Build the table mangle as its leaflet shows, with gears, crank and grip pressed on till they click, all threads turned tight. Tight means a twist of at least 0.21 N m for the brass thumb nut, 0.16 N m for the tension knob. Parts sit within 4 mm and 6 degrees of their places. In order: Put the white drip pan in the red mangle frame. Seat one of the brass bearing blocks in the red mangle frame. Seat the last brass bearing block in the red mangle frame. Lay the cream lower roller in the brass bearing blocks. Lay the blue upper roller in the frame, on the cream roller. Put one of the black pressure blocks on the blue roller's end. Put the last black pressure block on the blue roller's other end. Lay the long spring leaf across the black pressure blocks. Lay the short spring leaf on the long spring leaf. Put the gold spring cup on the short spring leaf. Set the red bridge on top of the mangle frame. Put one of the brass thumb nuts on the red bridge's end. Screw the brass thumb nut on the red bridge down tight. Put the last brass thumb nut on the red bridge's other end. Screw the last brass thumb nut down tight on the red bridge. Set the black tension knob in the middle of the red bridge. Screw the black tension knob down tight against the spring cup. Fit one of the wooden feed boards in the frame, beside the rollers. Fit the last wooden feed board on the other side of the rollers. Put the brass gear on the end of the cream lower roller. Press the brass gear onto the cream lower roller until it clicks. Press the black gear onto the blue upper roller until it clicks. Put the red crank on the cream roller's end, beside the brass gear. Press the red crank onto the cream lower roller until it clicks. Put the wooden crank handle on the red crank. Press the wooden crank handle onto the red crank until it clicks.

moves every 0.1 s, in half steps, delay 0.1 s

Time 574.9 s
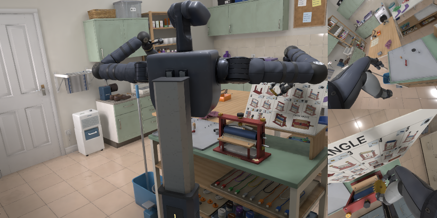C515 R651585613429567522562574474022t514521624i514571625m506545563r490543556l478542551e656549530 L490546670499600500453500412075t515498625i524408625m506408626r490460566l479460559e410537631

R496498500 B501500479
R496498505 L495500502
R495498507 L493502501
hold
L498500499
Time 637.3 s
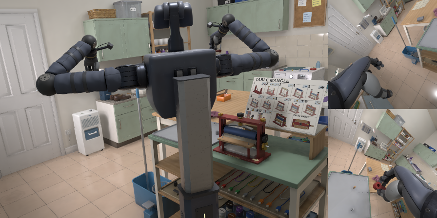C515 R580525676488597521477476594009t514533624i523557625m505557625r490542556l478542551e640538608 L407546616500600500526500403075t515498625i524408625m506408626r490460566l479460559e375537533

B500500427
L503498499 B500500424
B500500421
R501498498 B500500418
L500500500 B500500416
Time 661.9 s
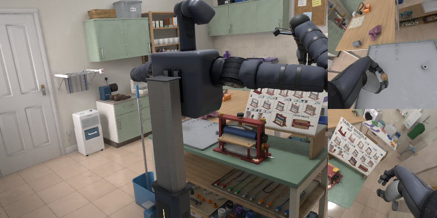C515 R650546544500600500574500567015t515532624i524562625m506562625r490540566l478539559e635543461 L535623713511595469471473408009t515470624i516439625m506455563r490457556l478458551e455551665

L476422433485498530500
L477422436485500530500
L479422439487500529500
L481428444489500526500
L484436452489502519500
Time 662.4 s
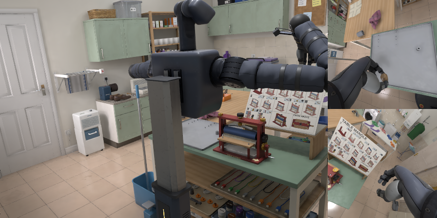C515 R650546544500600500574500567015t515532624i524562625m506562625r490540566l478539559e635543461 L528602696487590459483457411009t515470624i516439625m506455563r490457556l478458551e454546665

L487446460490502513500
L488456467493502510500
L493474480
L499490493
hold
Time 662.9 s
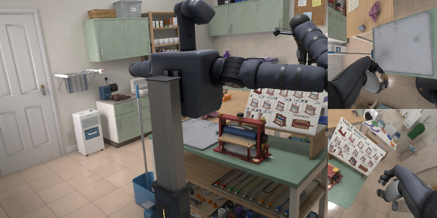C515 R650546544500600500574500567015t515532624i524562625m506562625r490540566l478539559e635543461 L524589686476586455488451414009t515470624i516439625m506455563r490457556l478458551e454543665

R500500500
hold
B500500496
B500500489
B500500480
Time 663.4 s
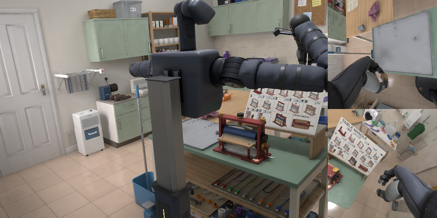C515 R650546544500600500575500567015t515532624i524562625m506562625r490540566l478539559e634543461 L524589686476586454488450414009t515470624i516439625m506455563r490457556l478458551e455544666

R501500498 B500500472
R502500496 L503500499 B500500464
B500500457
B500500451
L501498498 B500500445
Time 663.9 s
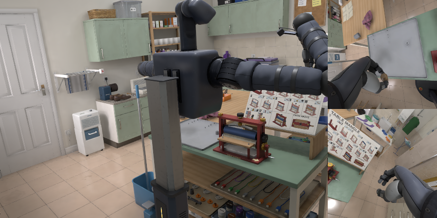C515 R650546528500600500582500558015t515532624i524562625m506562625r490540566l478539559e625543448 L541589684471585457478450416009t515470624i516439625m506455563r490457556l478458551e470544672

R499500497 Lt502487496i501511497 B500500438
B500500433
L501500498 B500500429
L501500498 B500500425
B500500421
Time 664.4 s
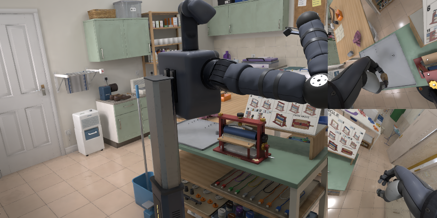C515 R644546497500600500593500537015t515532624i524562625m506562625r490540566l478539559e600543425 L575589674462585465459450424008t516469624i515438626m506455563r490457556l478458551e503544679

B500500419
B500500418
Li502513496 B500500417
B500500416
R498500499 B500500416
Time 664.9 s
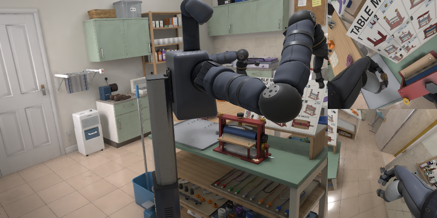C515 R625546461500600500600500507015t515532624i524562625m506562625r490540566l478539559e562542405 L613589650453585478438450439008t516469624i515438626m506455563r490457556l478458551e546544677

B500500418
B500500421
B500500424
B500500428
B500500432
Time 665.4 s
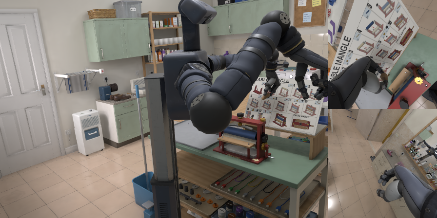C515 R597546432500600500597500477015t515532624i524562625m506562625r490540566l478539559e519542397 L642589616448585493423450461008t516469624i515438626m506455563r490457556l478458551e586544662

B500500437
B500500443
B500500450
R502500501 B500500457
B500500463
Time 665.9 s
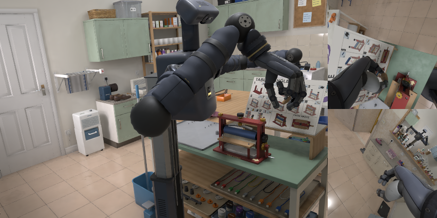C515 R571546416500600500590500456015t515532624i524562625m506562625r490540566l478539559e487542400 L656589585448585505416450480008t516469624i515438626m506455563r490457556l478458551e612544643

L501500503 B500500471
R501498503 B500500479
L498500504 B500500487
R503500503 L498500504t501489497
hold
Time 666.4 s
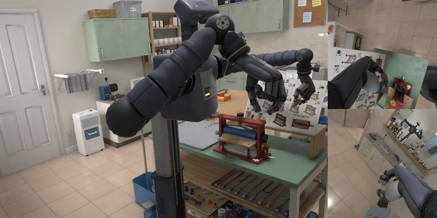C515 R558546411500600500585500447015t515532624i524562625m506562625r490540566l478539559e474543404 L660589571449585511414450488008t516469624i515438626m506455563r490457556l478458551e622544633

hold
hold
L500500500
hold
hold
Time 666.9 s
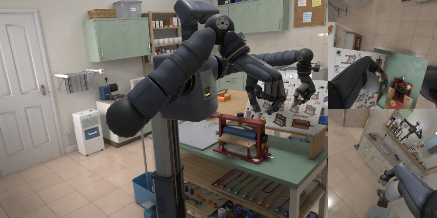C515 R559546412500600500585500447015t515532624i524562625m506562625r490540566l478539559e474543404 L660589572449585510414450488008t516469624i515438626m506455563r490457556l478458551e622544633

L494532499505500504500
L490566498509500510500
L489592495514500517500
L492604494519500521500
L491610492523500523500
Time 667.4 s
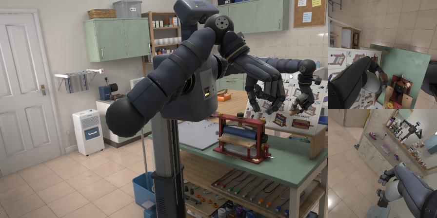C515 R558546412500600500585500447015t515532624i524562625m506562625r490540566l478539559e474543404 L658604571441579517419443484008t516469624i515438626m506455563r490457556l478458551e624547630

L491610490523500523500
L490608489522500525500
L490608489523500523500e524552428
L488610488524500521500e521552422
L486608487522502520500
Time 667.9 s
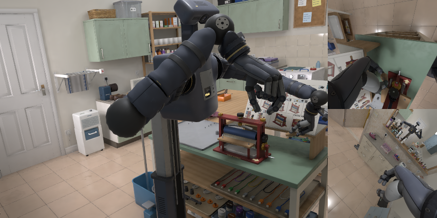C515 R559546412500600500585500447015t515532624i524562625m506562625r490540566l478539559e474543404 L654633569425558532434431470008t516469624i515438626m506455563r490457556l478458551e631561613

L480606487523502518500
L477602488523502517500
L475590493520502513500
L473574497518504510500
L470558504514504508500
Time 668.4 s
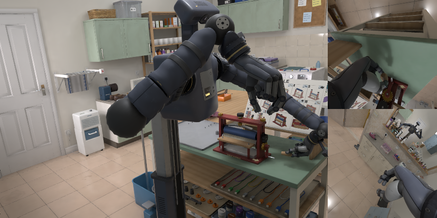C515 R559546412500600500585500447015t515532624i524562625m506562625r490540566l478539559e475543404 L648659567417537542446428456008t516469624i515438626m506455563r490457556l478458551e632578590

L471544512513504506500
L483524510507502503500
L494506504
hold
L500500500
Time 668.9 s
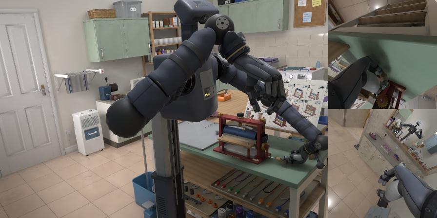C515 R559546412500600500585500447015t515532624i524562625m506562625r490540566l478539559e475543404 L643666569417530547448429452008t516469624i515438626m506455563r490457556l478458551e629585582

hold
L498498499499504497500
L495498502497508497500t500489497i502514495
L493498506497508497500
L492498508
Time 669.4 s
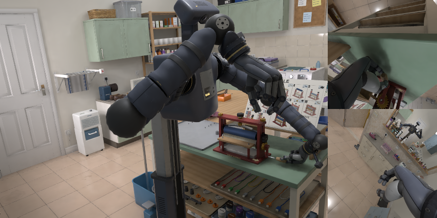C515 R559546412500600500585500447015t515532624i524562625m506562625r490540566l478539559e475543404 L643666569419532549445429455008t515470624i515438625m506455563r490457556l478458551e629584584

L492500508
L494500508
L494500508
L492500508
L492500509
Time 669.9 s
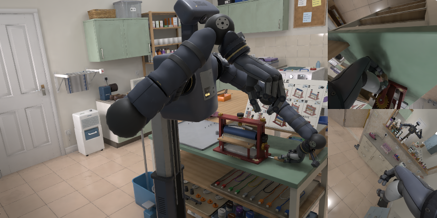C515 R559546412500600500585500447015t515532624i524562625m506562625r490540566l478539559e475543404 L641666571420533550444430456008t515470624i515439625m506455563r490457556l478458551e629584588

L492500509
L495500507i502512497
hold
hold
hold
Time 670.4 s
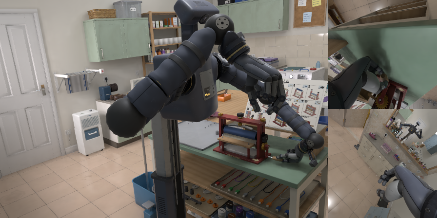C515 R559546412500600500585500447015t515532624i524562625m506562625r490540566l478539559e475543404 L640666572420533550444430456008t514470624i516439626m506455562r490457556l478458551e629583590

L493498506
L486498513
L484500517
L487500516t503488497i502513496e500492515
L487500514
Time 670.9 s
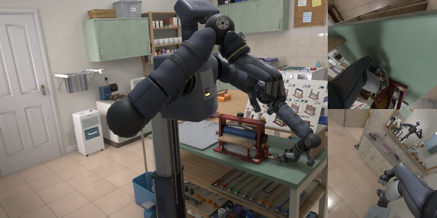C515 R559546412500600500585500447015t515532624i524562625m506562625r490540566l478539559e475543404 L638666575420533550444430456008t515470624i516438626m506455562r490457556l478458551e628583593

L487498514
L489500510
hold
hold
hold
Lt500492498i501510497
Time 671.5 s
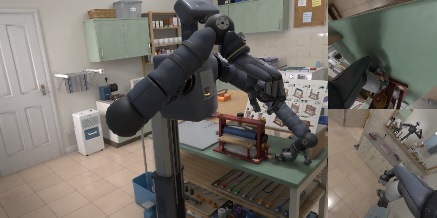C515 R559546412500600500585500447015t515532624i524562625m506562625r490540566l478539559e474543404 L636667577420533550444430456008t516469624i516438626m506455562r490457556l478458551e628582596

Lt500497499i500503499
Lt500501500i500499500
Lt500502500i500498500
Lt500503500i500497500
Lt500505500i500497500
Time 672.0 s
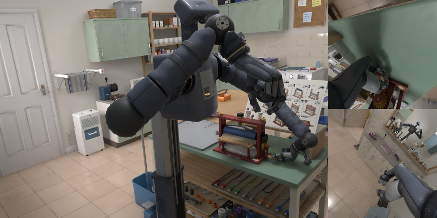C515 R559546412500600500585500447015t515532624i524562625m506562625r490540566l478539559e474543404 L636666577420532550444430456011t516471624i516435626m506455562r490457556l478458551e628582596

Lt500505500i500493499m500501505r500500503l500502504
Lt499503500i499495499m500501506r500501504l500501503
Lt499502500m500500506r500502507l501502506
Lm500500506r500501504l500500503
Li500501500m500500505r500499503l500500503
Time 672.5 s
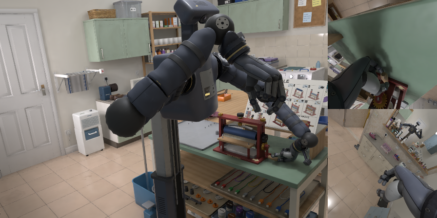C515 R559546412500600500585500447015t515532624i524562625m506562625r490540566l478539559e474543404 L636666577420533550444430456019t515476624i515429625m506456569r490459562l478460556e628582596

Lm500501504r500500502l500500502
Lm500500502r500500502
hold
Lm500500501r500501501l501500501
L501500498r500501501
L509500489r500501501
L518500479l500501501
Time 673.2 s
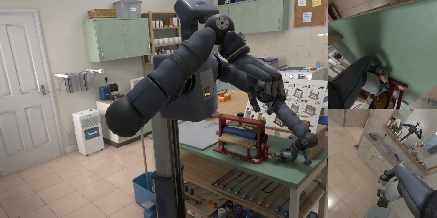C515 R559546412500600500585500447015t515532624i524562625m506562625r490540566l478539559e474543404 L636666576420532550444430456019t515477624i515430625m506457574r490460565l479460559e628582596

L522500475r500500501
L520500478
L513500486
hold
hold
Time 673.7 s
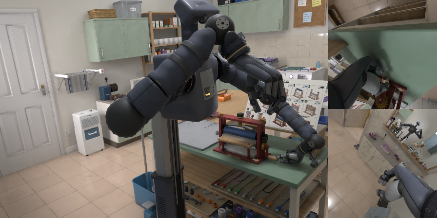C515 R559546412500600500585500447015t515532624i524562625m506562625r490540566l478539559e474543404 L640666571420532550444430456019t515477624i515430625m506457574r490460566l479461560e629583589

Lt500497500i500504500
Lt500496500
Li500505500
Lt500497500i500505500
Lt500497500i500505500
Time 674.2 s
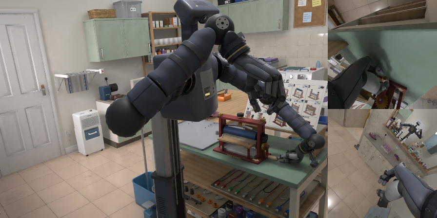C515 R559546412500600500585500447015t515532624i524562625m506562625r490540566l478539559e474543404 L640666571420533550444430456013t515473624i515434625m506457574r490460566l479461560e629583589

Li500505500
Lt499497500i500505500
Lt500497500i501505500
Lt500497500i501505500
Lt500497500i501505500
